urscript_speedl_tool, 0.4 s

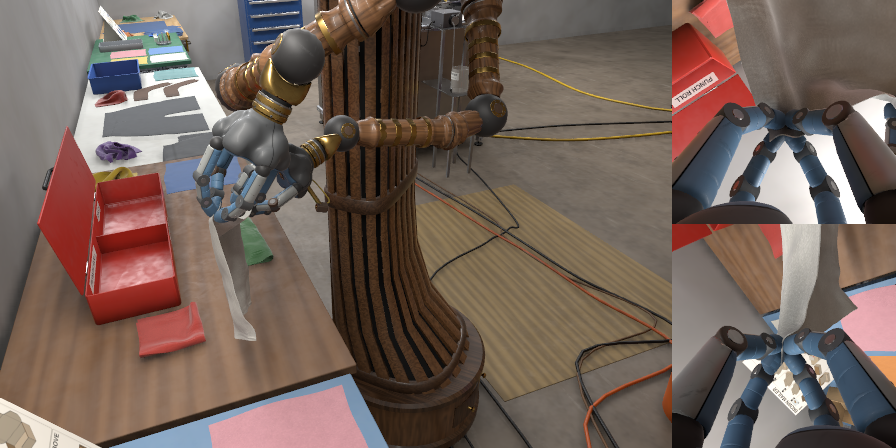R -210 399 730, -52 83 -21, 53 12 -84, 4, tips 0 -13 176, 11 0 174, 1 11 175, -10 -2 174. L -216 484 915, -77 31 -56, 63 17 -76, 5, tips 0 14 176, 12 2 175, -2 -11 174, -12 0 174. Base. Camera 1599, -2 51 86, 100 3 0

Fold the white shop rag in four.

speedl(in_tool([0.022, 0.053, 0.037, 0.00, 0.04, -0.55]), a=5) # right
rq_move(255) # right
set_thumb([0.000, 0.000, 0.000]) # right
set_index([0.000, 0.000, 0.000]) # right
set_middle([0.000, 0.000, 0.000]) # right
set_ring([0.000, 0.000, 0.000]) # right
speedl(in_tool([-0.024, -0.020, -0.005, 0.23, 0.05, -0.49]), a=5) # left
rq_move(255) # left
set_thumb([0.000, 0.000, 0.000]) # left
set_index([0.000, 0.000, 0.000]) # left
set_middle([0.000, 0.000, 0.000]) # left
set_ring([0.000, 0.000, 0.000]) # left
set_base([0.000, 0.000, 0.000])
